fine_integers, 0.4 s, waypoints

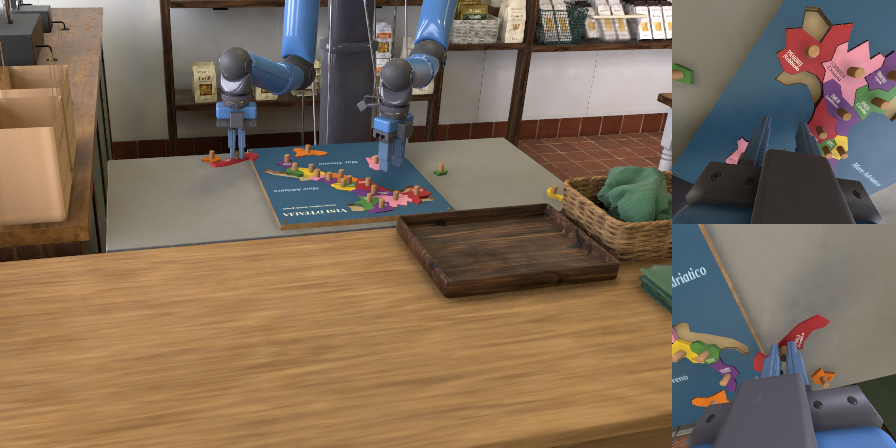R 314 -462 55, 0 -1 -100, -23 -97 1, 12. L 467 -112 47, 0 0 -100, 43 -90 1, 38. Base. Camera 2025 -867 719, -84 33 -44, 35 94 4
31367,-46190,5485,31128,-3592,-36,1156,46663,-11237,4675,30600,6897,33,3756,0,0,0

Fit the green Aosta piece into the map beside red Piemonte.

33996,-39842,5470,28969,-11998,-79,42,44648,-2585,4588,30648,6913,-2,3756,-1,-5,-3
